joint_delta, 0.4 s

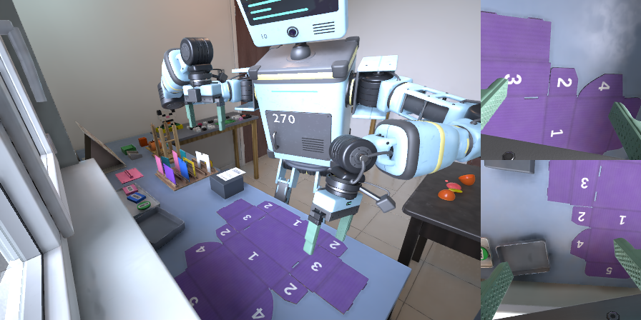R joints 111 38 -63 110 -80 115 -106, 431 -180 375, 0 0 -100, 0 100 0, 110. L joints 98 49 -84 105 71 -75 -57, 532 222 164, 25 -10 -96, 88 -40 27, 110. Torso joints 454. Base. Camera 944 280 552, -76 -51 -41, -53 85 -7

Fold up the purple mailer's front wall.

L500507492492571411521500 B500500500
